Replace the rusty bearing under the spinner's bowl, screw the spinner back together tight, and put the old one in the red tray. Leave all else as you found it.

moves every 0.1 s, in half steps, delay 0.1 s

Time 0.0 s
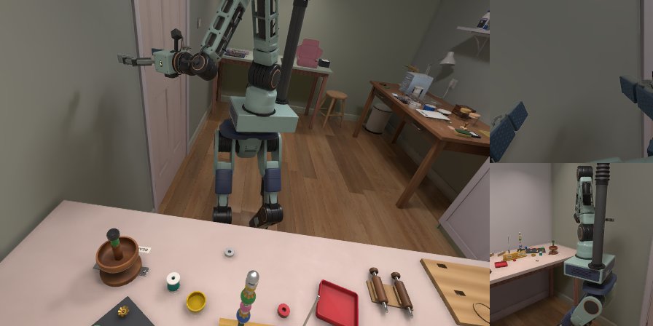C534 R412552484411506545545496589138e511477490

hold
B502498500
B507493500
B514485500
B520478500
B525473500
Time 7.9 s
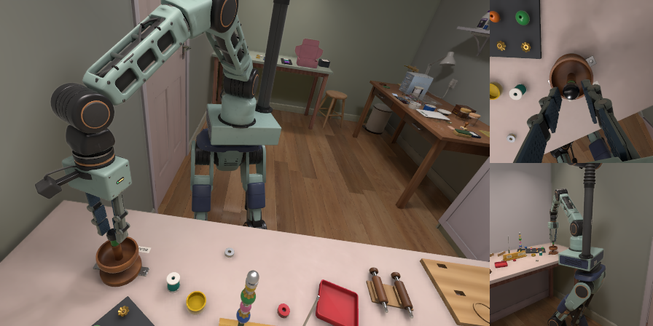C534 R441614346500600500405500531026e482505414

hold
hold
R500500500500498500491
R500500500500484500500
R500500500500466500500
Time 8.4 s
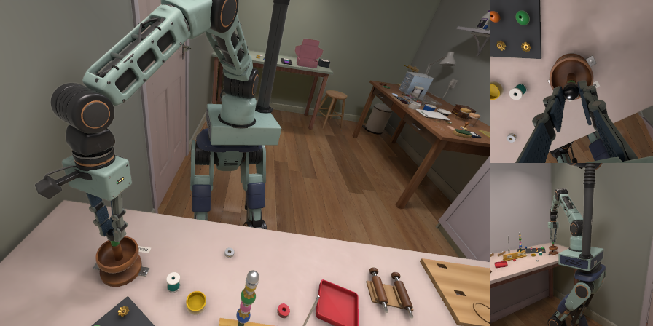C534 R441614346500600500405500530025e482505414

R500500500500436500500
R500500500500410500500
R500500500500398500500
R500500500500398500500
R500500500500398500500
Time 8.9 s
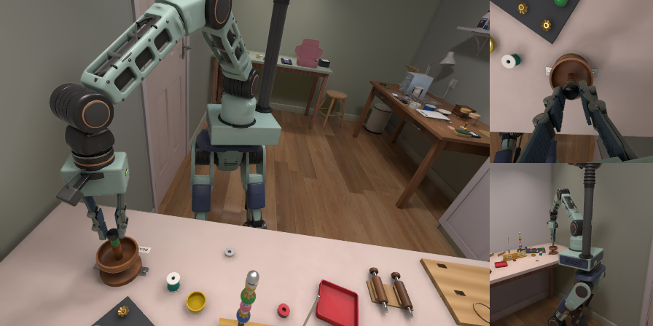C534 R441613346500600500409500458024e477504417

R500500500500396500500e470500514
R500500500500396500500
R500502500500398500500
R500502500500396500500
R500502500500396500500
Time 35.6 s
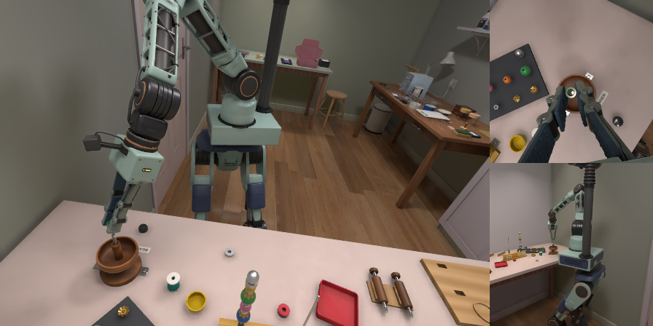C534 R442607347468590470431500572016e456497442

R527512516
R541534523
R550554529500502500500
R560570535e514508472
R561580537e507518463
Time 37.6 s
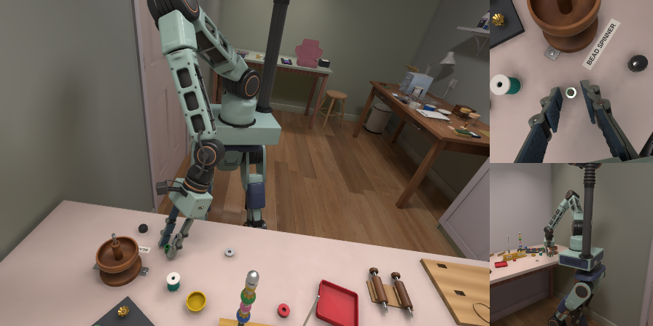C534 R467643361468590471432500573034e459508423

hold
R500492500
R498480499
R488462495499500502500
R478448487499500502516
R461436477499500502500e501466539
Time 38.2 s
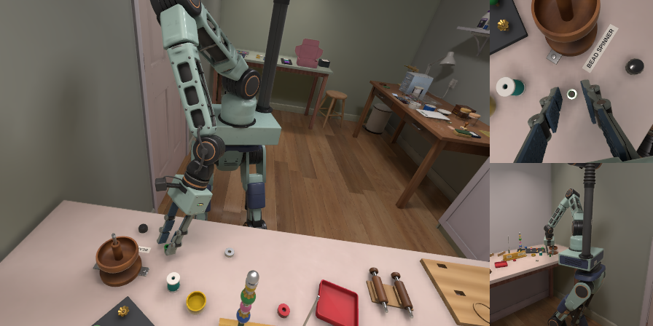C534 R465637361467590470432500573034e461503428

R445432468497500503500
R433436461
R432442457497498503500
R437454462
R448466472e481504515
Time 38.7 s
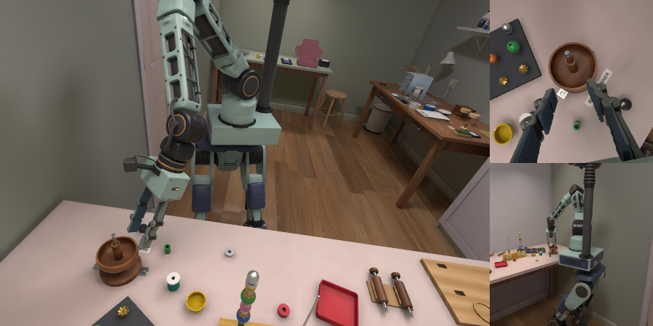C534 R449620351466588468432500573050e459498436

R464480480
R476490487499500502500
hold
R498498499
R500498500
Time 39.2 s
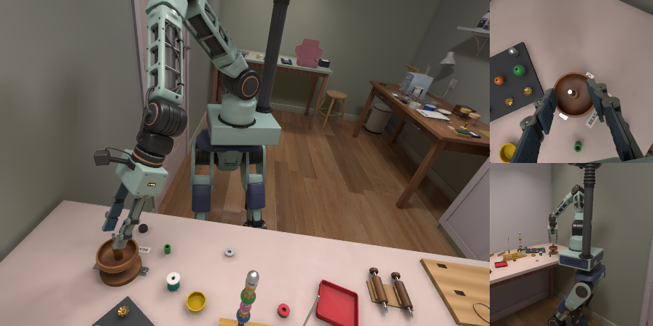C534 R442616347465588467431500573050e457499437

hold
R502502500500500500487
R500508500
R500516500
R500530500
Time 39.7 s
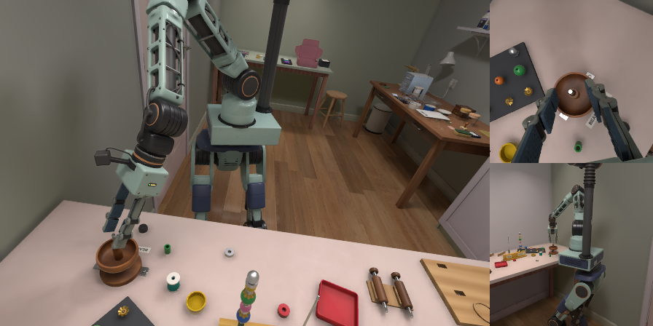C534 R442617347465588467432500573037e457499436

R500538500
R500532500
R500522500
hold
hold
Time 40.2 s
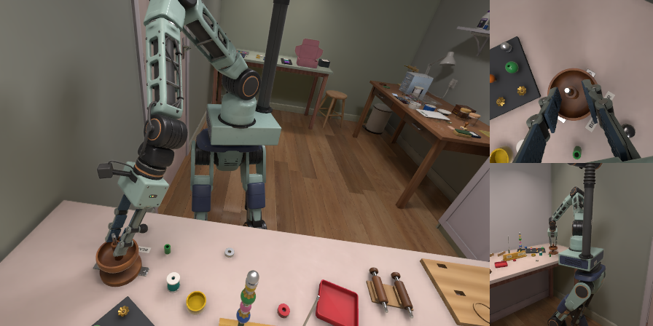C534 R442625347465588467431500573037e456503433

R500500500
R500500500500500500475
hold
hold
hold
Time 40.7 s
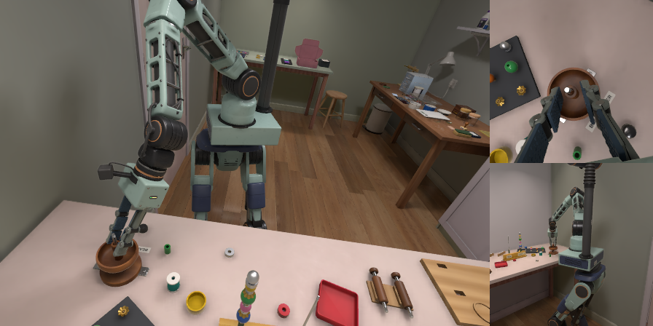C534 R442625347465588467431500573020e456503433

hold
hold
hold
R500500500500500500492
hold
hold
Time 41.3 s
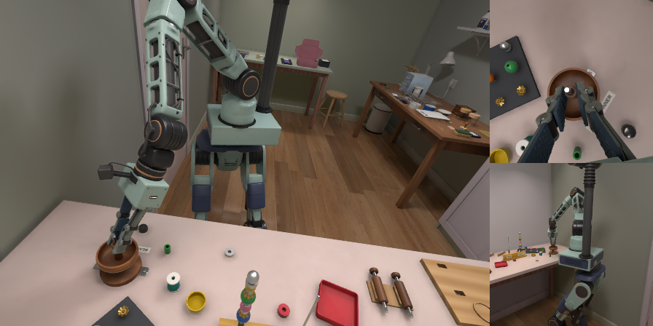C534 R442625347465588467431500573018e456503433

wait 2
R500492500
R500480500
R500462500
R502448500e505476528
R502434500e506472533
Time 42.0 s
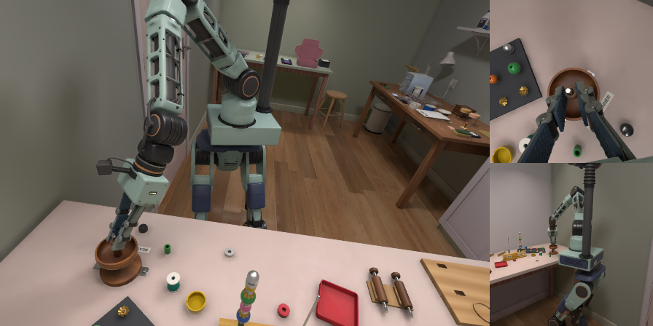C534 R442619347465588467431500573018e457499436

R500428500e511470536
R500432500
R500440498
R500460498
R500476500
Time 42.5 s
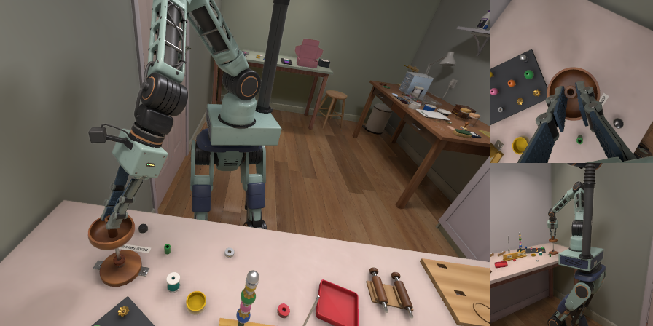C534 R442601347465588467431500573018e460492444

R500488500
hold
hold
R496494501
R489488507498502500500
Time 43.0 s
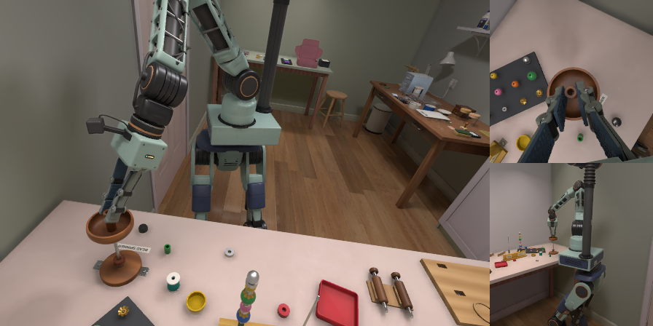C534 R442599347465588467431500573018e461492445

R472488519498504500500
R454498530500506500500
R438518540501510498500
R429536546500512500500
R429554546500512500500e471514507
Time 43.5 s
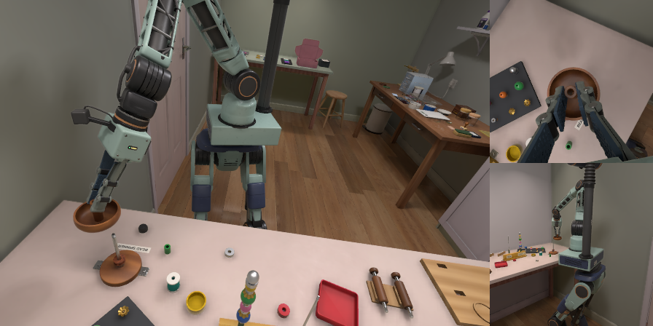C534 R428601356463588470437500578018e459491450

R438566542500512500500e466524496
R447582536500512500500e469530483
R458588529500512502500e470536472
R472586519500510502500
R484582512500510500500
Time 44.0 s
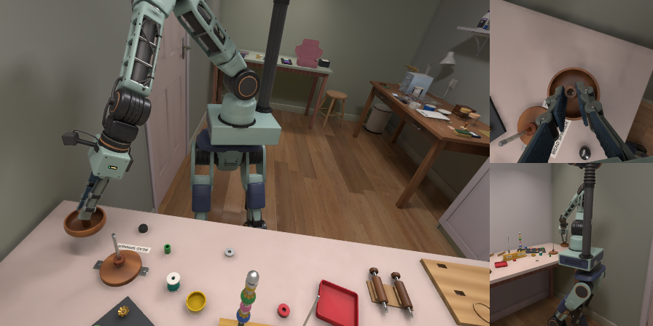C534 R415623365460588474446500584018e450500445

R493562506500508500500
R497544503
R500528502500502500500
R500518500
R500508500
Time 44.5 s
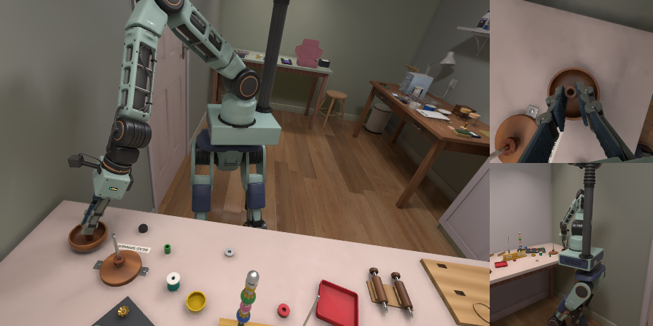C534 R414635365459588475449500586018e447506439

R500502500
hold
hold
R500500500500500500519
hold
hold
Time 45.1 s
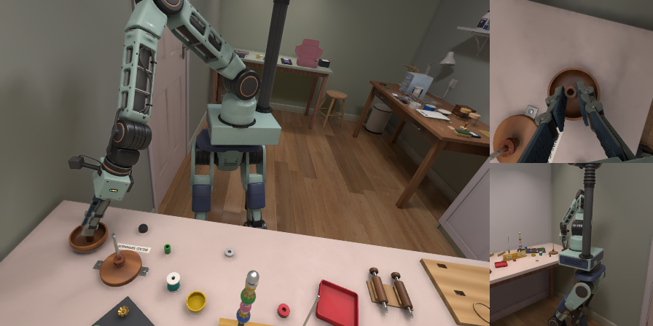C534 R414635365459588476449500586028e447506439

hold
hold
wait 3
R502492500
R504482499500498500500e501490512
R507464494500496500500
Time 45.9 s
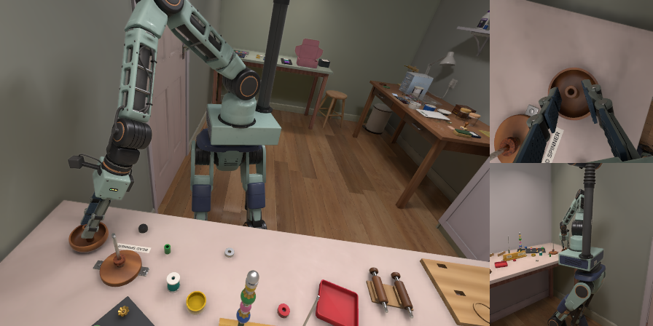C534 R414633365459588475449500586037e447505440

R514448490502494500513
R528434481501492498500
R540424471501490498500
R549424465501488498500e523470519
R556430459501488498500e520478514
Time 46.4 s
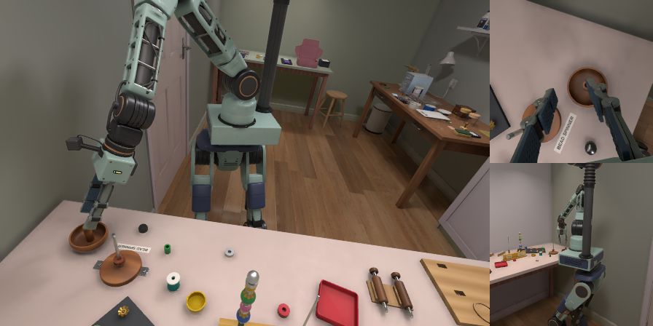C534 R423615359462589473442500581050e453496445

R561444456501490498500e520486499
R565462455501490498500e517494487
R558490459500490500500e511504477
R548520468500492500500
R534552477501492498500
